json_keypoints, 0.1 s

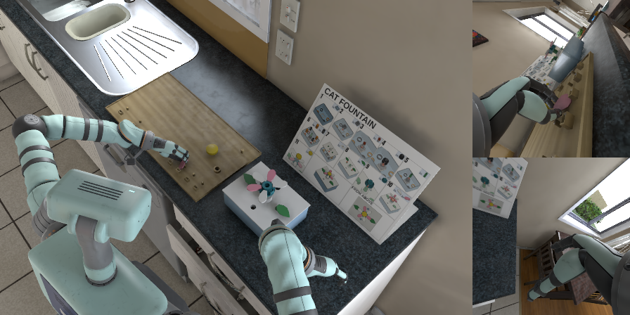R 365 -362 285, 0 0 -100, 64 -77 0, 81, tips 13 -10 103, 18 89 104, 3 90 105. L 511 250 28, 40 -40 -83, -34 77 -54, 11, tips 12 -29 104, 20 -53 105, 6 -50 105. Base. Camera -49 -487 1269, 44 39 -80, 66 -75 0
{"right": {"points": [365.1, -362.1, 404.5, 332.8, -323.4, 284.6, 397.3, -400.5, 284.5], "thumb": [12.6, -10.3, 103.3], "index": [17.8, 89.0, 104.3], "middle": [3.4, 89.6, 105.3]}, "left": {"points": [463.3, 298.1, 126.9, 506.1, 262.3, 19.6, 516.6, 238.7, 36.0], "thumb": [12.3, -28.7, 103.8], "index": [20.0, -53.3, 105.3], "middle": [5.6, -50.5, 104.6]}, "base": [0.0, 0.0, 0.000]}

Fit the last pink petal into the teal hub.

{"right": {"points": [365.1, -362.4, 404.4, 332.8, -323.5, 284.5, 397.3, -400.7, 284.3]}, "left": {"points": [463.5, 297.7, 126.9, 508.1, 257.8, 22.4, 514.9, 242.4, 33.1], "thumb": [13.5, -39.3, 100.3], "index": [19.1, -46.1, 103.5], "middle": [5.0, -45.8, 102.8]}, "base": [0.0, 0.0, 0.001]}
